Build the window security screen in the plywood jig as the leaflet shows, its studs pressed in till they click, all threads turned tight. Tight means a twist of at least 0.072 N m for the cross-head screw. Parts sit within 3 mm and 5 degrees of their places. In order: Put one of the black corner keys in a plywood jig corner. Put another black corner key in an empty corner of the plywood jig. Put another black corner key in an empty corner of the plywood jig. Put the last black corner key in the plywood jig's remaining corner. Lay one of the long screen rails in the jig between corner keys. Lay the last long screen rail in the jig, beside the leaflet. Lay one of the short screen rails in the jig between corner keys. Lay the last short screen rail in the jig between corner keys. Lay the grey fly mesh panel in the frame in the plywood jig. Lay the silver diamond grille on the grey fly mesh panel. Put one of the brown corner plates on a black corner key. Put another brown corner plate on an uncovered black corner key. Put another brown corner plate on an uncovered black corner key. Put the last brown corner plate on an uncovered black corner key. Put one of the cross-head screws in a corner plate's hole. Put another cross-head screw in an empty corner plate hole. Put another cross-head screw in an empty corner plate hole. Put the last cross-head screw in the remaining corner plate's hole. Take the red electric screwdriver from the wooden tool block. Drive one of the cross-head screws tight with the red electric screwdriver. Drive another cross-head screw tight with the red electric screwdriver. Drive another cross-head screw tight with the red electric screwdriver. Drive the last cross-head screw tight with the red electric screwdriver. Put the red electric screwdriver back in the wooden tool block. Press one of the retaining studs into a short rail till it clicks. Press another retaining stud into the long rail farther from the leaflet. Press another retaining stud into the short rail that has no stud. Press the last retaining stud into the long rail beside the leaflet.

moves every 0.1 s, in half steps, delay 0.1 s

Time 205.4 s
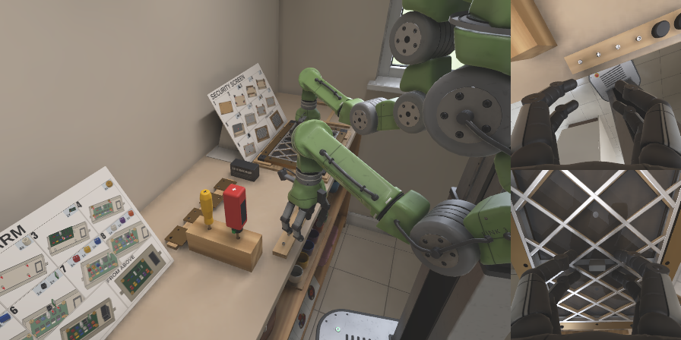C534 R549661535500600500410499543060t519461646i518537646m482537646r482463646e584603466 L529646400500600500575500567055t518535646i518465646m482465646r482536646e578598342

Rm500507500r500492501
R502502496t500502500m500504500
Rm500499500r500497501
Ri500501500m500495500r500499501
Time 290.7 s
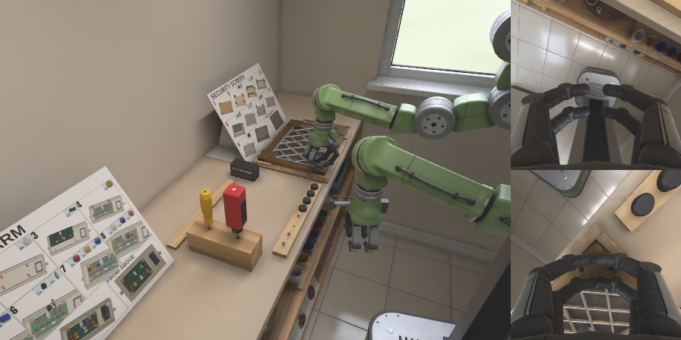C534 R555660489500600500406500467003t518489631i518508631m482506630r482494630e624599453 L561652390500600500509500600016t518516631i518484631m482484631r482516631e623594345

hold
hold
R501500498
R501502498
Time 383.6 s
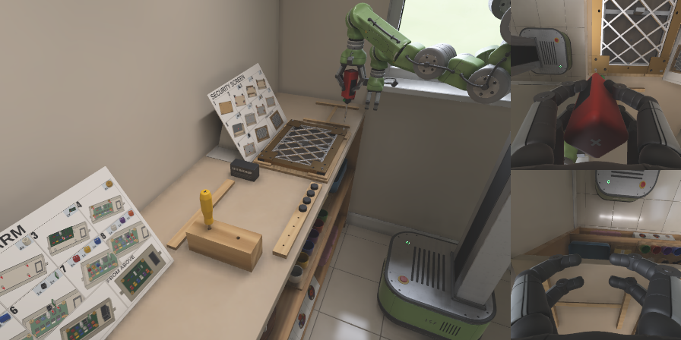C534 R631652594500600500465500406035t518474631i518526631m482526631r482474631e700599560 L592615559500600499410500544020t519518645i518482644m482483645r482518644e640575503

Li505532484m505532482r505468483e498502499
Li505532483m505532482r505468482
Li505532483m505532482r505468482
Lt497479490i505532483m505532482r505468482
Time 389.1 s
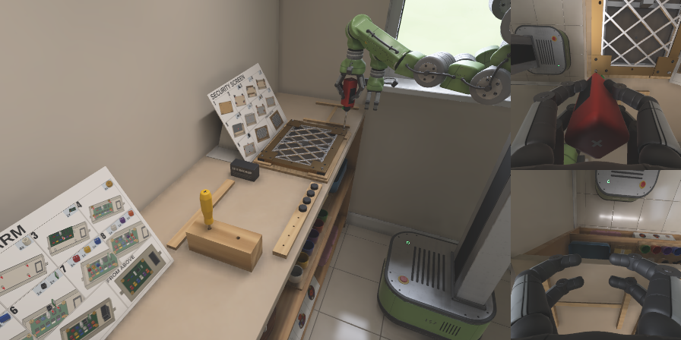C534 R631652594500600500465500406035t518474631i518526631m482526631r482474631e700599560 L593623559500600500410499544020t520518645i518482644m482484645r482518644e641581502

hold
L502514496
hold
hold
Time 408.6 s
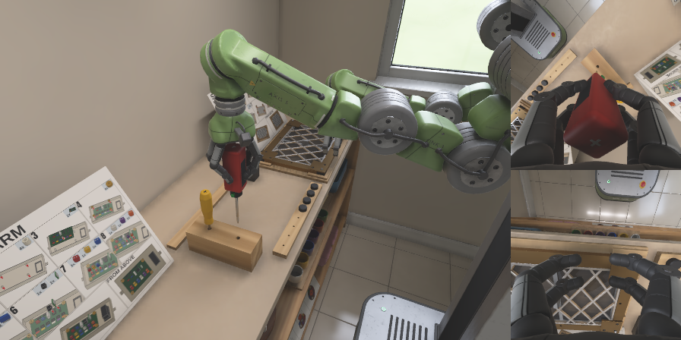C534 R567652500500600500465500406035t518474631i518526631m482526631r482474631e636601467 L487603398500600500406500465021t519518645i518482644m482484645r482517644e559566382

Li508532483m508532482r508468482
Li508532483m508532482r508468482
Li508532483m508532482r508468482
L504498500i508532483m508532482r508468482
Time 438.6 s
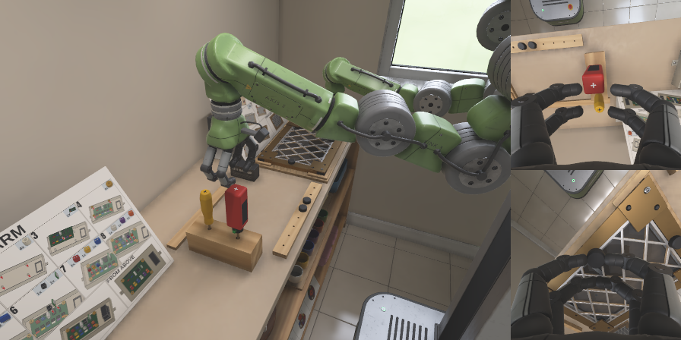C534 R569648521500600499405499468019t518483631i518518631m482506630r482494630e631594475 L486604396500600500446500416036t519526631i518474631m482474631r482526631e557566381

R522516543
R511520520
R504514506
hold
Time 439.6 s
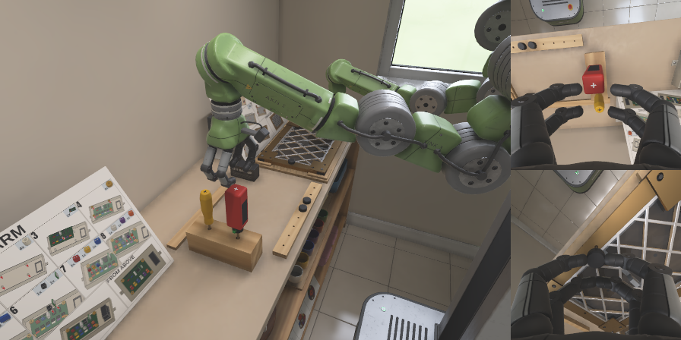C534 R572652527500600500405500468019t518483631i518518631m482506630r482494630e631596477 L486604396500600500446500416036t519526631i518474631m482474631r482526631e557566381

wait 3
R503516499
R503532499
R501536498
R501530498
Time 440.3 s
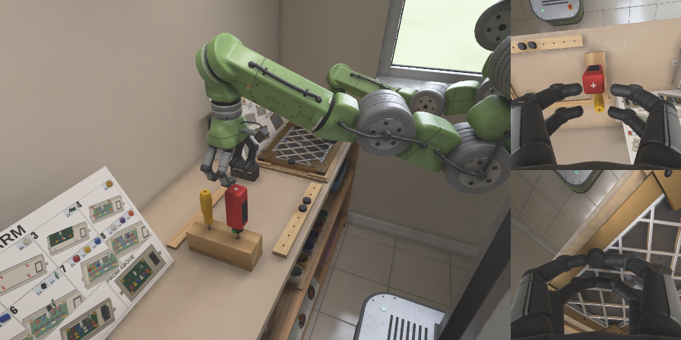C534 R572658527500600500405500468019t518483631i518518631m482506630r482494630e631598477 L486604396500600500446500416036t519526631i518474631m482474631r482526631e557566381

R501520498
R503512499
R503510499
R503510499
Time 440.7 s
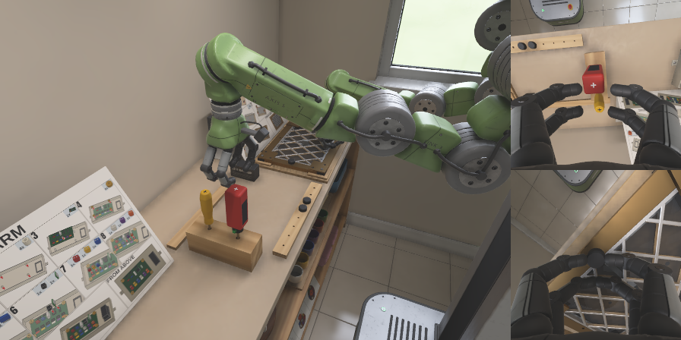C534 R572661527500600500405500468019t518483631i518518631m482506630r482494630e631599477 L486604396500600500446500416036t519526631i518474631m482474631r482526631e557566381

hold
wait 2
Rt500511495i500482491m500486491r500514491
R503500499t500516491i500475485m500479485r500521485
R503504499t500516490i500474484m500478483r500522483
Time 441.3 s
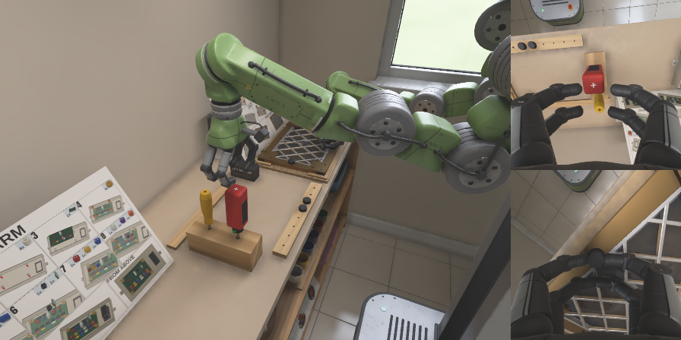C534 R572662527500600500405500468019t518483631i518518631m482505630r482495630e631600477 L486604396500600500446500416036t519526631i518474631m482474631r482526631e557566381

R503506499t500517490i500473483m500478483r500522483
R503510499
R503512499
R503516499
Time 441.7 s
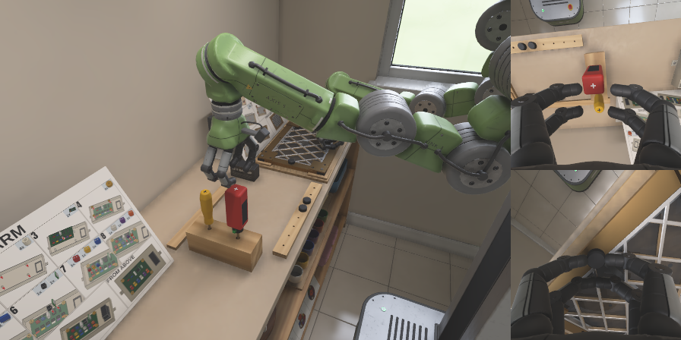C534 R572662527500600500405500468019t518483630i518519630m482505630r482495630e631600477 L486604396500600500446500416036t519526631i518474631m482474631r482526631e557566381

R503518499
R503520499
R503520499
Rt501518490i500474485
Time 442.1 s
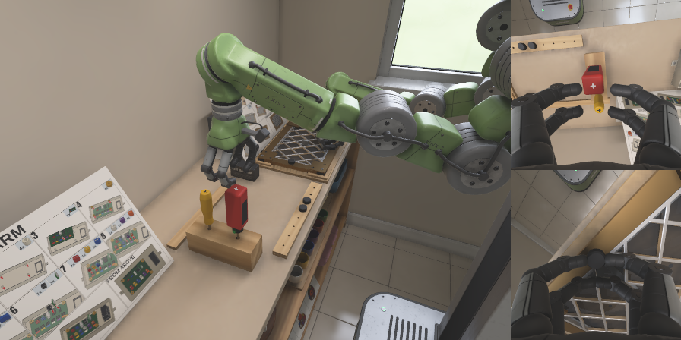C534 R572663527500600500405500467019t518483630i518518630m482505630r482495630e631600478 L486604396500600500446500416036t519526631i518474631m482474631r482526631e557566381

hold
hold
R503508497
R503500497t500514493i500479490m500483488r500518488
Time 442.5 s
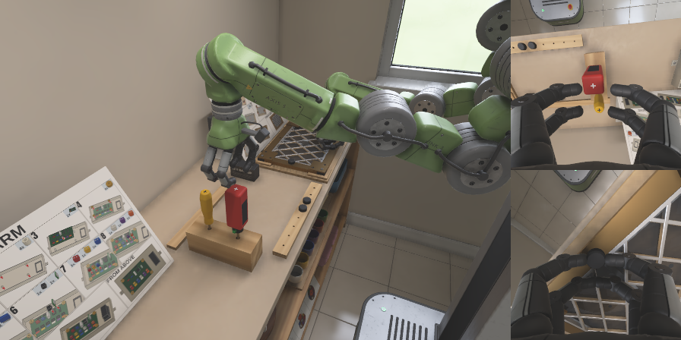C534 R572663527500600500405500467019t519483630i518518630m482505630r482495630e631600478 L486604396500600500446500416036t519526631i518474631m482474631r482526631e557566381

R503500497t500505497i500492497m500493496r500507496
R503500497t500499500i500499500m500500501r500500501
Rt500498500i500501500m500501500r500499500
Ri500501499m500501499r500499499
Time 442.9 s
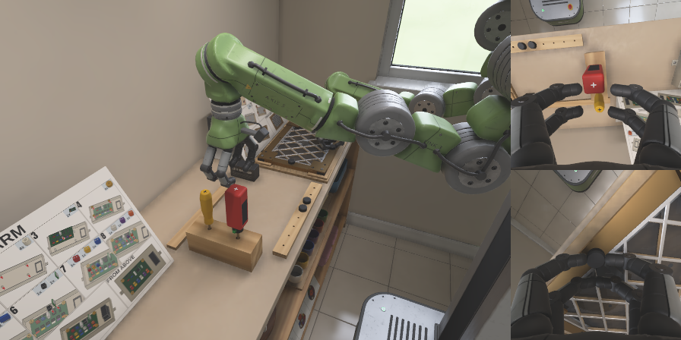C534 R572663527500600500405500468022t519481630i518520631m482506631r482493631e631600477 L486604396500600500446500416036t519526631i518474631m482474631r482526631e557566381

Rt500498500i500502500m500502499r500498499
Rt500494501i500505500m500507500r500493500
Rt499489500i500512500m500518500r500482500
Rt500491501
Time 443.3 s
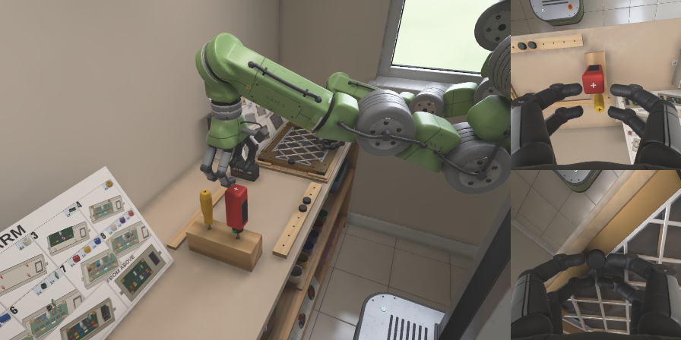C534 R572663527500600500405500468033t519476631i518525631m482514630r482486631e631600477 L486604396500600500446500416036t519526631i518474631m482474631r482526631e557566381

Rt500493501i500505500m500512500r500488500
Rt500496501i500499500
Rt499497501i500496500
Rt499498501i500496500
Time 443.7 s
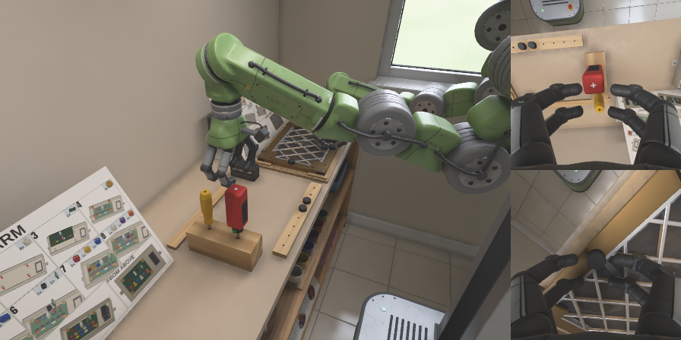C534 R572663527500600500405500468044t519469631i518529631m482525630r482475631e631600477 L486604396500600500446500416036t519526631i518474631m482474631r482526631e557566381

Rt499500500
hold
Rt500501499
Rt500502499
hold
Rt501503500
Rt501504500
hold
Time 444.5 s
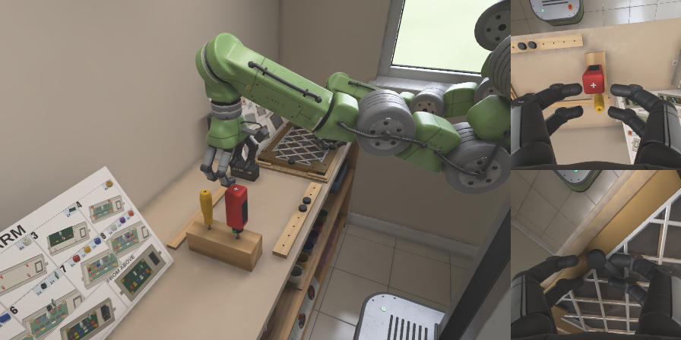C534 R572663527500600500405500468039t518471630i518526630m482525630r482474631e631600477 L486604396500600500446500416036t519526631i518474631m482474631r482526631e557566381

Rt500502500
hold
hold
R502484501
R501470498
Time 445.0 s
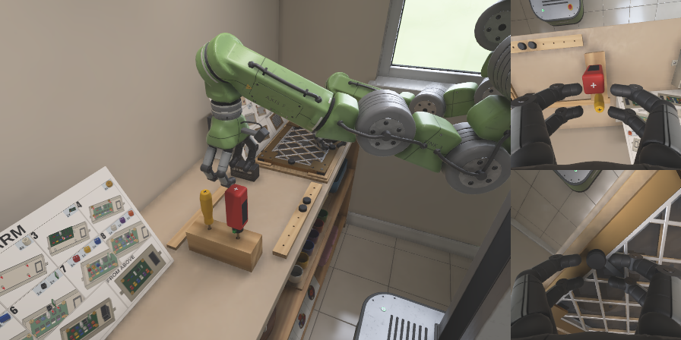C534 R572663527500600500405500468036t519474630i518526630m482525630r482474631e631600477 L486604396500600500446500416036t519526631i518474631m482474631r482526631e557566381

R498462490e496492498
R491460476e496494494
R477468448
R465480421
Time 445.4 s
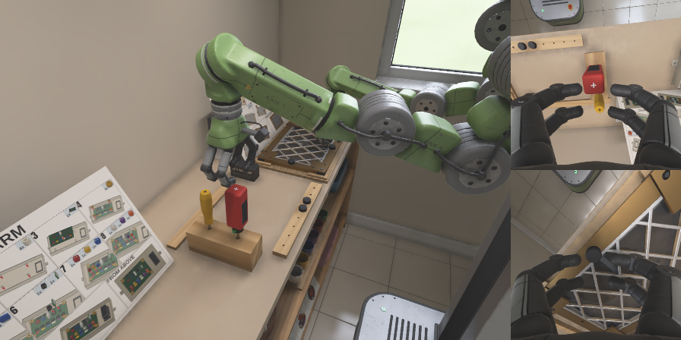C534 R569654521500600500405500468036t519474630i518526630m482525630r482474631e631598475 L486603396500600500446500416036t519526631i518474631m482474631r482526631e557566381

R458488404
R455492401
R456498399
R455500401
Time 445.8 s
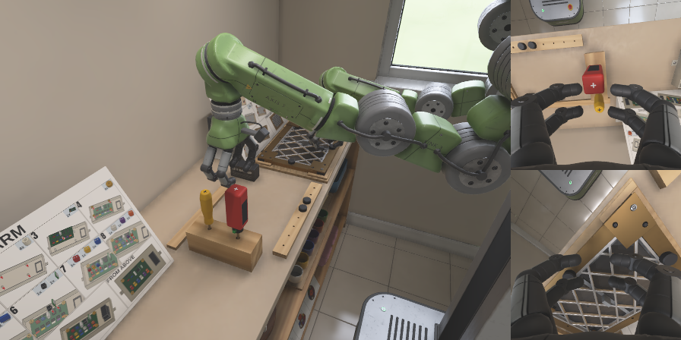C534 R561652503500600501405500468036t519474630i518526630m482525630r482474631e630596469 L486604396500600500446500416036t519526631i518474631m482474631r482526631e557566381

R455500401
R455502401
R457504402
R457506402
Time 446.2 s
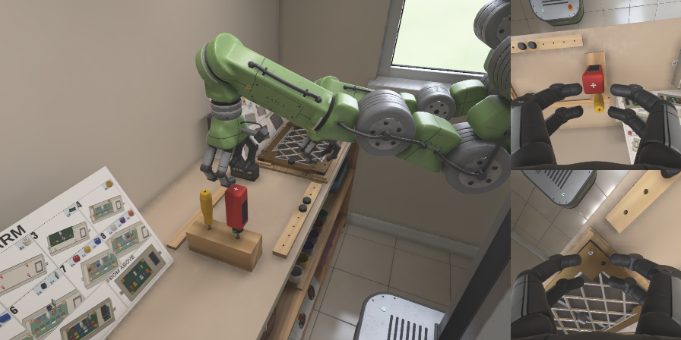C534 R551653481500600501405500468036t519474630i518526630m482525630r482474631e625595464 L486604396500600500446500416036t519526631i518474631m482474631r482526631e557566381

R455510401
R456512403
R461518412
R467522426
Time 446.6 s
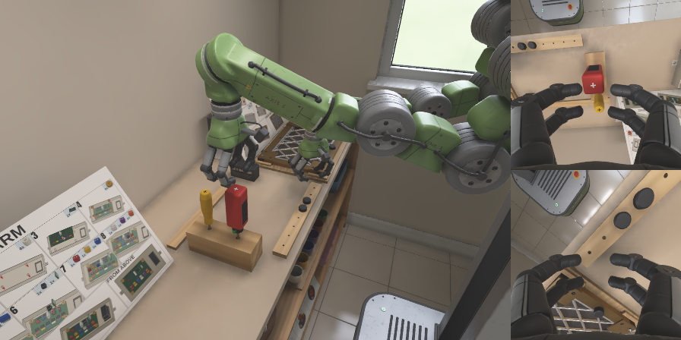C534 R540656458501600501405501468036t519474630i518526630m482525630r482474631e617593459 L486604396500600500446500416036t519526631i518474631m482474631r482526631e557566381

R479524453
R490524478
R498516495
R503506499
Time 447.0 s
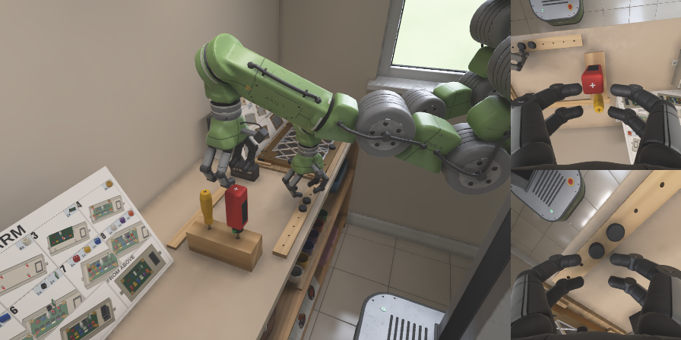C534 R537661451501600500405501468036t519474630i518526630m482525630r482474631e614594456 L486604396500600500446500416036t519526631i518474631m482474631r482526631e558566381

hold
R504498502
hold
hold
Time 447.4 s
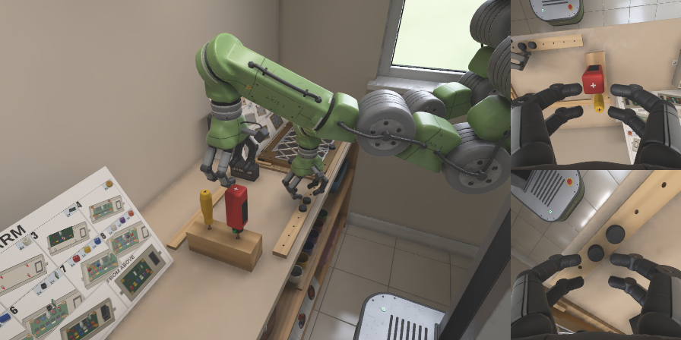C534 R537661451500600500405500468036t519474630i518526630m482525630r482474631e614594456 L486604396500600500446500416036t519526631i518474631m482474631r482526631e557566381

hold
hold
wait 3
R502508501
R502514501
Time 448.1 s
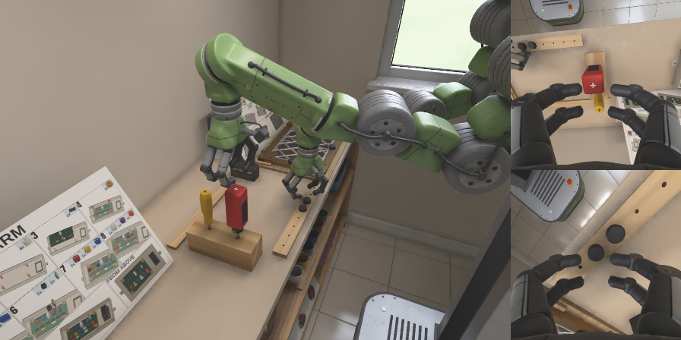C534 R537662451500600500405500468036t519474630i518526630m482525630r482474631e614594456 L486604396500600500446500416036t519526631i518474631m482474631r482526631e557566381

R502516501
R502514501
R504512502
R504510502
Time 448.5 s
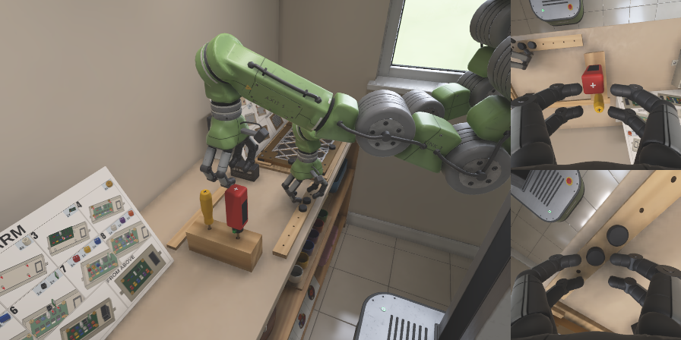C534 R536665451500600500405500468036t519474630i518526630m482525630r482474631e614595456 L486604396500600500446500416036t519526631i518474631m482474631r482526631e557566381

hold
hold
Rt500502500i500497500m500498500r500503500
R503500499t500505500i500495500m500495500r500505500
Ri500495500r500505500
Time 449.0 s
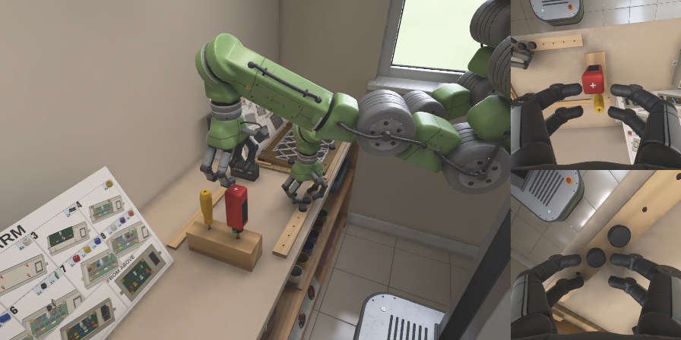C534 R537666451500600500405500468034t519475631i518525630m482525630r482476631e614596456 L486604396500600500446500416036t519526631i518474631m482474631r482526631e557566381

Ri500495500m500495500r500505500
Rt500502500i500495500m500495500r500505500
Rt500502500i500495500m500495500r500505500
Rt500503500i500495500m500495500r500505500
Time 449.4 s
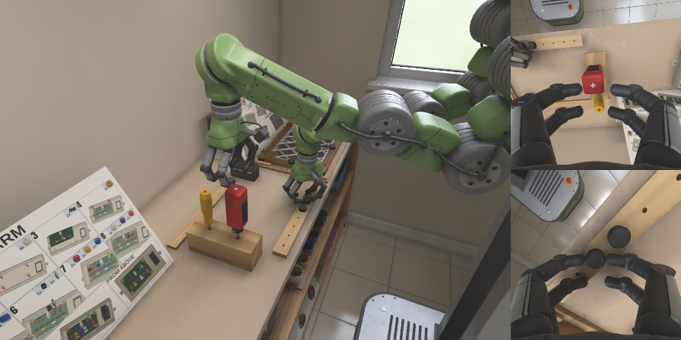C534 R537666451500600500405500468024t519479631i518519631m482518630r482482631e614596456 L486604396500600500446500416036t519526631i518474631m482474631r482526631e557566381

Rt500499500i500501500m500495500r500505500
Ri500501500m500495500r500505500
Rm500495500r500505500
Rm500495500r500505500
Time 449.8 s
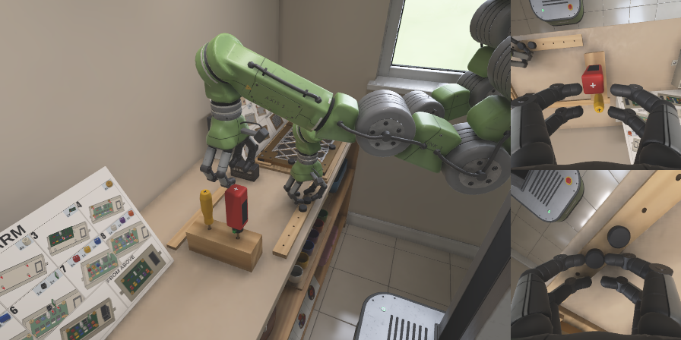C534 R537666451500600500405500468024t519479631i518519631m482513630r482487631e614596456 L486604396500600500446500416036t519526631i518474631m482474631r482526631e557566381

Rm500495500r500505500
Rm500495500r500505500
Rm500495500r500505500
Rt500505499i500496498m500498499r500502498
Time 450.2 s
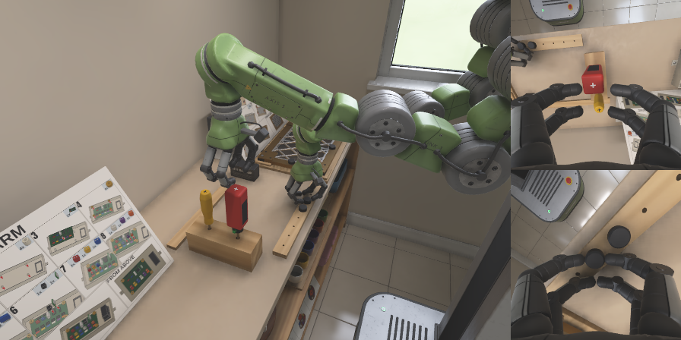C534 R537666451500600500405500468025t519479631i518519631m482507631r482493631e614596456 L486604396500600500446500416036t519526631i518474631m482474631r482526631e557566381

Rt500509497i500491496m500494495r500507495
Rt500511495i500486493m500489492r500511492
Rt500510496r500511493
Ri500485493m500489494r500511493
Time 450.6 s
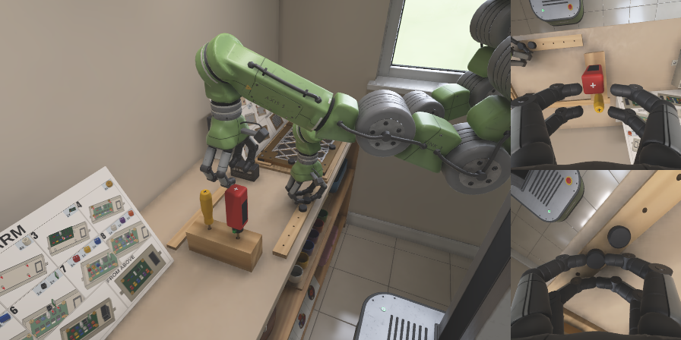C534 R537666451500600500405500468020t519482630i518518630m482506629r482495629e614596456 L486604396500600500446500416036t519526631i518474631m482474631r482526631e557566381

Rr500511494
hold
hold
R502484501e497500501 L518508514
R503470503e499498502 L533518530500498500500e525514509
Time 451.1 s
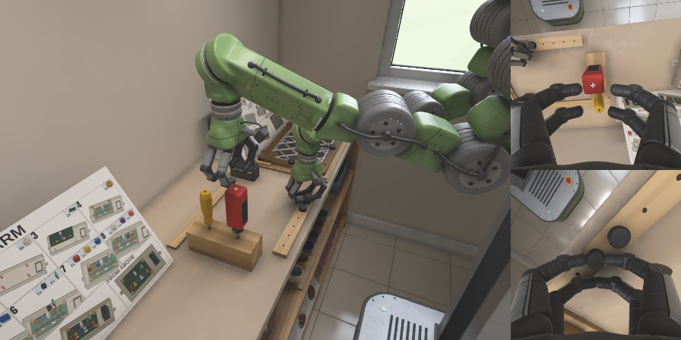C534 R536665451500600500405500468019t519482631i518518630m482505629r482495630e614596456 L487604397500600500446500416036t519526631i518474631m482474631r482526631e558567382

R507460510500502500500 L548524544500496500500e537520515
R511454520500506500500 L560526556499496502500e541528516
R523458547500516500500 L566530563500496500500e543534517
R533466574500528500500 L566530563500496500500
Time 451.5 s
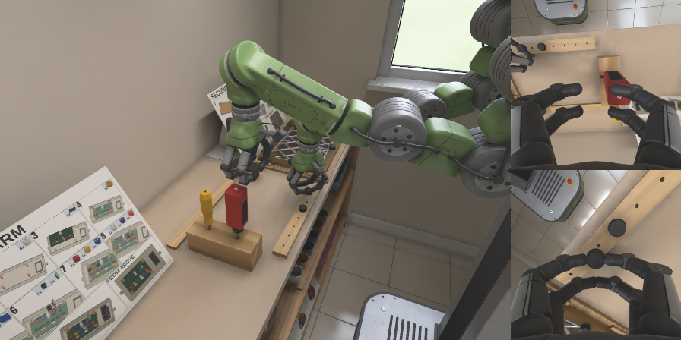C534 R539656456499600500404500473019t519482631i518518630m482505629r482495630e616593458 L498611408499600500449500414036t519526631i518474631m482474631r482526631e568573385

R539476590501534498500 L566534563500494500500
R542484598501536498500 L567540565501494498500
R541490599500536500500 L567544565501496498500
R543494600501536498500 L566548563501496498500
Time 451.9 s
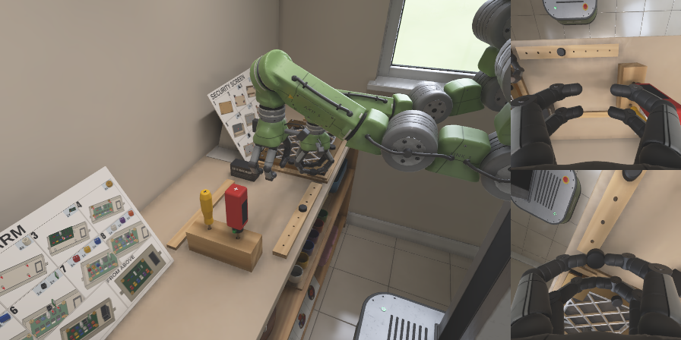C534 R547653476499600499400499499019t519482631i518518630m482505629r482495630e623592464 L512619422499600500452499412036t519526631i518474631m482474631r482526631e577581388

R543496600501536498500e517506525 L563554559501496498500e516526507
R540496597503536499500e507506514 L559560555501496498500e532538508
R538500587503532499500 L553570548500496500500
R534500577502528501500 L547580541502496501500
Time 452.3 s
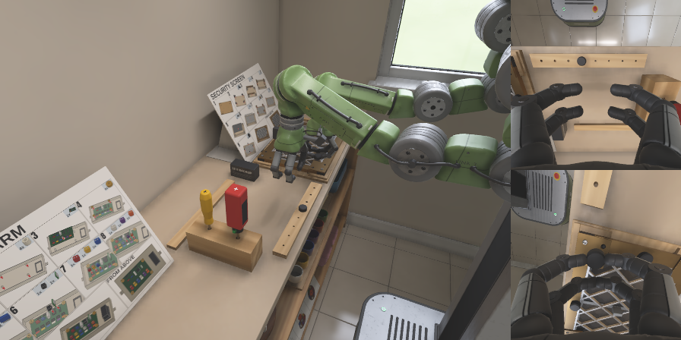C534 R555652497500600500403500525019t519482631i518518630m482505629r482495630e627593469 L524633434500600499455499411036t519526631i518474631m482474631r482526631e584590390

R525498557502522501500 L534586531
R519500537501514498500 L524592520
R510500518501506498500 L512588508e511534496
Rt500509495i500486494 L504578502
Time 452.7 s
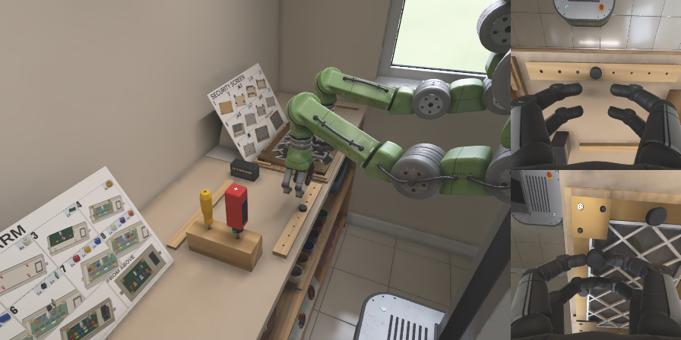C534 R559652507500600500407500536019t519482631i518518630m482505629r482495630e628593472 L530654440500600499456500410036t519526631i518474631m482474631r482526631e587601390

R501498498 L501558498
L502536496
L502518496
hold
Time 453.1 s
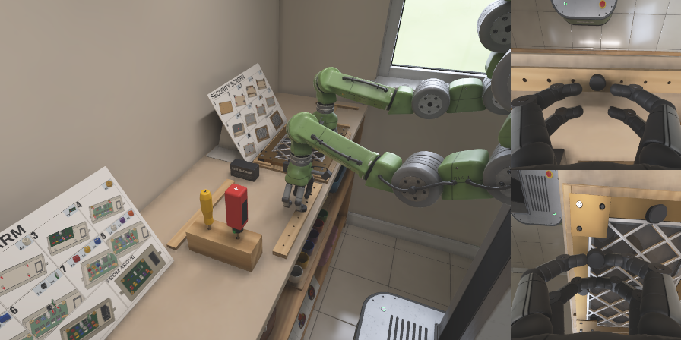C534 R559652507500600500407500536019t519483630i518518631m482505629r482495630e628593472 L530661440500600500456500410036t519526631i518474631m482474631r482526631e588604389

hold
L501498498500498500500
hold
L501498498500500500500
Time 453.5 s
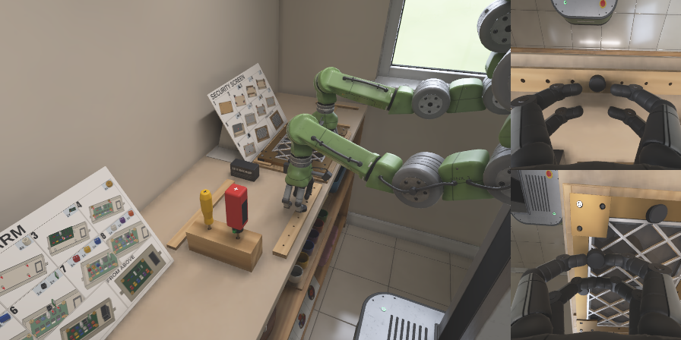C534 R559652507500600500407500536019t519483630i518518631m482505629r482495630e628593472 L530661440500600500456500410036t519526631i518474631m482474631r482526631e588604389

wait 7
R501498498 L499500497
hold
hold
R501500498
hold
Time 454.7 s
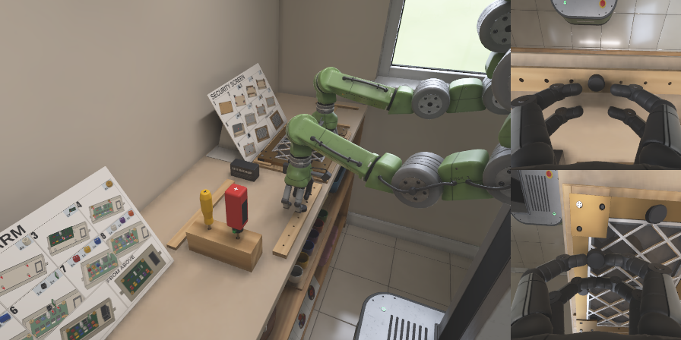C534 R559652507500600500407500536019t519483630i518518631m482505629r482495630e627593472 L530661440500600500456500410036t519526631i518474631m482474631r482526631e588604389

hold
L500506500
L500514500
L500516500
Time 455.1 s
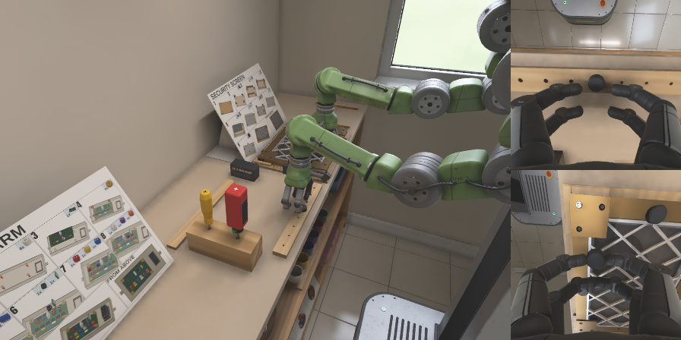C534 R559652507500600500407500536019t519483630i518518631m482505629r482495630e627593472 L529663440500600500456500410036t519526631i518474631m482474631r482526631e588605389

L501516498
L501512498
L501510498
hold
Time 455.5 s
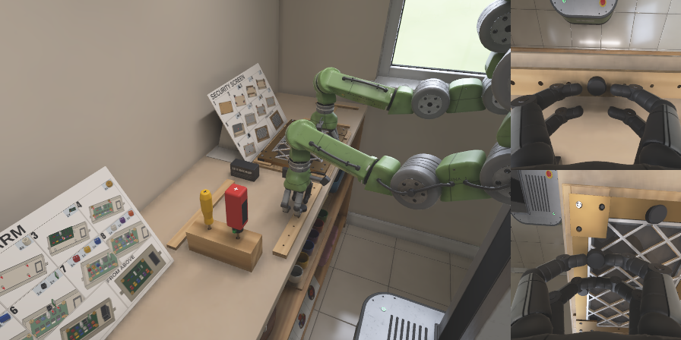C534 R559652507500600500407500536019t519483630i518518631m482505629r482495630e627593472 L529666440500600500456500410036t519526631i518474631m482474631r482526631e588606389

hold
L503498499
Lt500495500i500505500m500505500r500495500
hold
Li500505500m500505500r500495500
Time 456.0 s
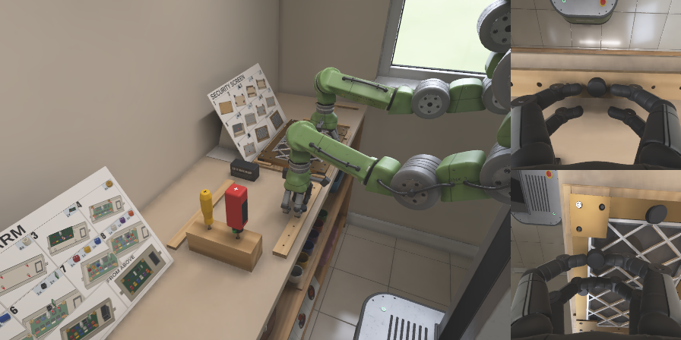C534 R559652507500600500407500536019t519483630i518518631m482505629r482495630e627593472 L529666440500600500456500410031t519523631i518476631m482476631r482524631e588606389

Lt500498500i500505500m500505500r500495500
Lt500498500i500505500m500505500r500495500
Lt500498500i500505500m500505500r500495500
Lt500502500i500499500m500505500r500495500
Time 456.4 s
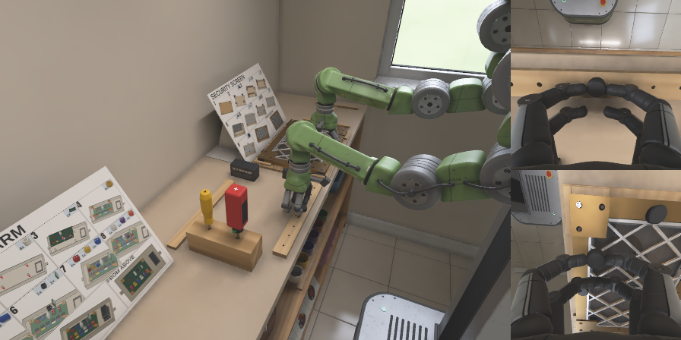C534 R559652507500600500407500536019t519483630i518518631m482505629r482495630e627593472 L529666440500600500456500410023t519521631i518481631m482482631r482518631e588606389

L501500498i500499500m500505500r500495500
Lm500505500r500495500
Lm500505500r500495500
Lm500505500r500495500
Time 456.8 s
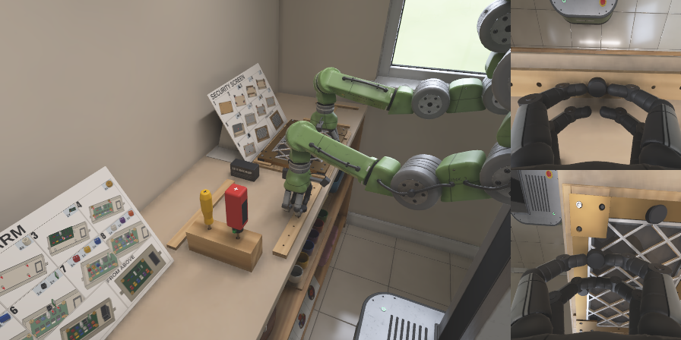C534 R559652507500600500407500536019t519483630i518518631m482505629r482495630e627593472 L529666440500600500456500410026t519523631i518481631m482488631r482512631e588606389

Lm500505500r500495500
Lm500505500r500495500
Lt500495499i500503499m500502499r500498499
Lt500491498i500508497m500506496r500494496
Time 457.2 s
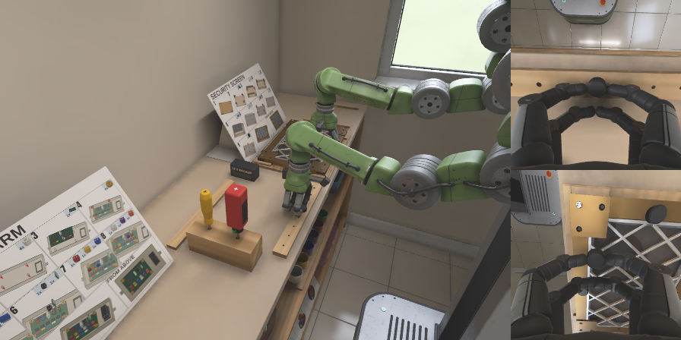C534 R559652507500600500407500536019t519483630i518518631m482505629r482495630e627593472 L529666440500600500456500410026t519523631i518481631m482493631r482507631e588606389

Lt500492500i500505500m500503500r500497500
Lt500496499i500505498m500504498r500496498
Lt500494497i500510495m500508495r500491495
Lt500491494i500514491m500512491r500487491
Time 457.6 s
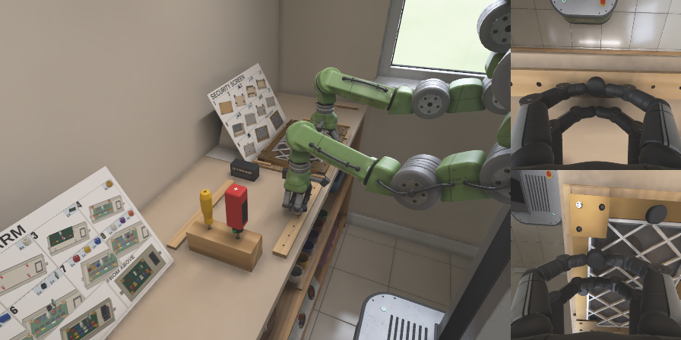C534 R559652507500600500407500536019t519483630i518518631m482505629r482495630e627593472 L529666440500600500456500410021t519518631i518481632m482494631r482506631e588606389

Lt500491495i500514492m500512492r500488492
Lt500490496i500515493m500513493r500487493
Lr500487492
hold
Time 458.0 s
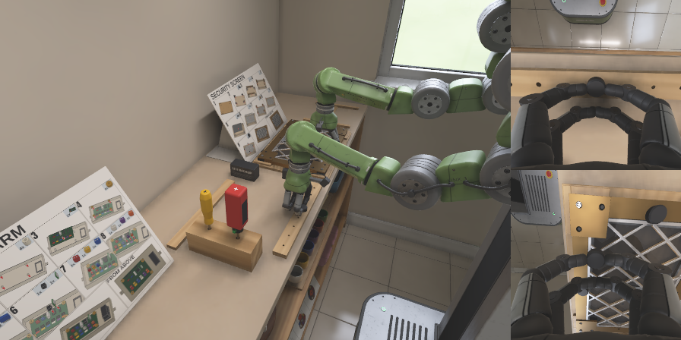C534 R559652507500600500407500536019t519483630i518518631m482505629r482495630e627593472 L529666440500600500456500410020t519518631i518482631m482494630r482506631e588606389

hold
L503486499
L503474499
L502462501
L498456504
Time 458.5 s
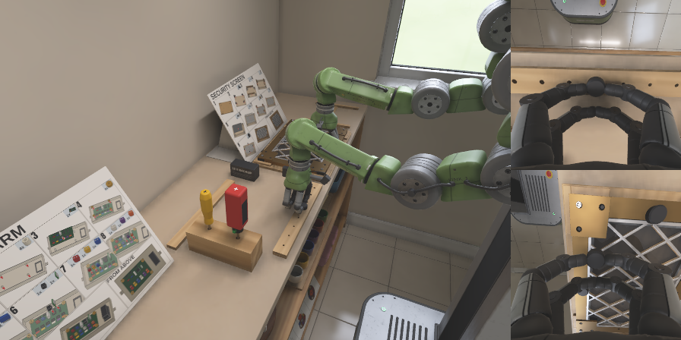C534 R559653507500600500407500536019t519483630i518518631m482505629r482495630e627593472 L529663440500600500456500410020t519517631i518481631m482494630r482506631e588604389

L486446516500494500500
L471438531500490500500
L456446550498486499500
L446462561498482499500
